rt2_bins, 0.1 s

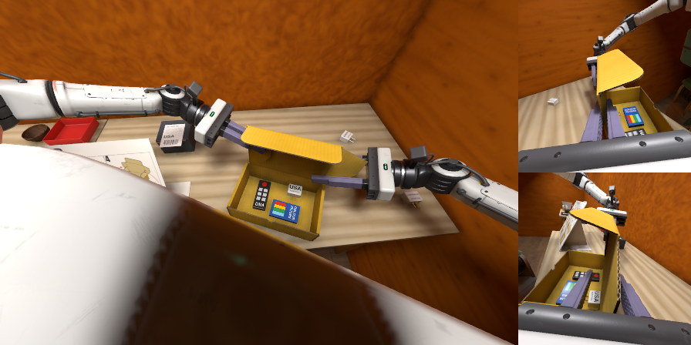R 446 -12 939, -10 93 -34, 99 11 0, 54. L 428 151 980, 10 -93 -35, -99 -10 0, 10. Base. Head 24 57. Camera 134 29 1343, 49 22 -84, 41 -91 0

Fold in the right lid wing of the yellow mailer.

0 129 122 130 128 128 128 148 128 128 128 128 128 128 244 128 128 128 128 128
